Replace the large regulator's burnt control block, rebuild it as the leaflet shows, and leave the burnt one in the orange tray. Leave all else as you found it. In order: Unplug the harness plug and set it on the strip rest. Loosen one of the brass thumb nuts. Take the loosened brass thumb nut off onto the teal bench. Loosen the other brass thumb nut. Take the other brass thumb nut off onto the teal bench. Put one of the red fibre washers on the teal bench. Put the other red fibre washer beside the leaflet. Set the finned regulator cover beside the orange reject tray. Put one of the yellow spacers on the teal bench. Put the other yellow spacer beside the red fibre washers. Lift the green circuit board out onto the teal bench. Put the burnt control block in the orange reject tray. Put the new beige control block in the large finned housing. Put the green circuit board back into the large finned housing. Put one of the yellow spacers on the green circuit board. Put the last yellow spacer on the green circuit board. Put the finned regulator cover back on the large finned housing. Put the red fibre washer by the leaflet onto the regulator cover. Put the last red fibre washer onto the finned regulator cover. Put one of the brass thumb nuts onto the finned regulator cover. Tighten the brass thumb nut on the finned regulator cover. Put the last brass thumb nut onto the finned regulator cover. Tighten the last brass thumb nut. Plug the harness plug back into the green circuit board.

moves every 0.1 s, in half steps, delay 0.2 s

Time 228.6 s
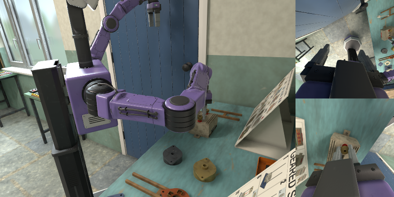C522 R551617457500600501401500513024e518570380 L508516578500600500534500406094e444506547

R500500500500596500500
R500500500500626500500e500476500
R500500500500634500500
R500500500500634500500e500478500
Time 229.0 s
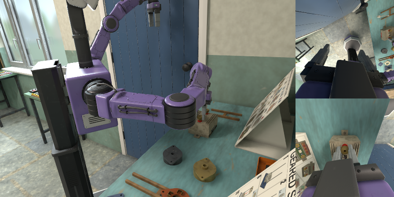C522 R552617457500600500414500551024e518568380 L508516577500600500534500406094e444506547

R500500500500634500500
R500500500500636500500e500478502
R500500500500636500500
R500500502500634500500
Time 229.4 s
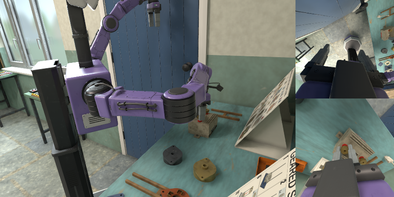C522 R552617457500600500485500599024e517563380 L508516577500600500534500406094e444506547

R500500502500634500500e498476502
R500500502500636500500
R500500502500636500500e496478499
R500500502500634500500
